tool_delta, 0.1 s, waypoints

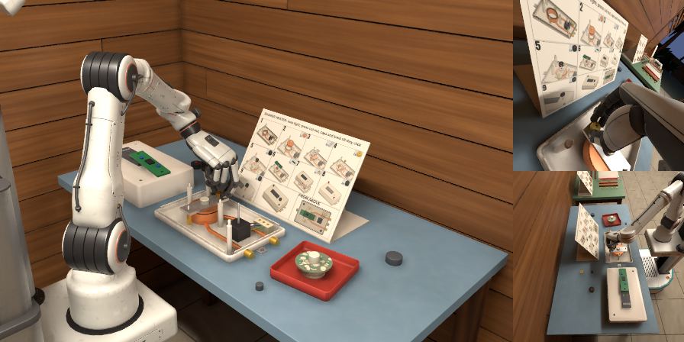R -100 711 1447, 0 100 1, 93 0 -38, 15, tips 22 47 177, 33 83 178, 8 83 178, -14 58 83, -30 58 75. Base. Camera 787, 1 41 91, 100 -2 0

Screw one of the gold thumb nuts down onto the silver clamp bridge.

R501501500499499577486t502517495i499494498m500494497r499501499l500501498 B500501500
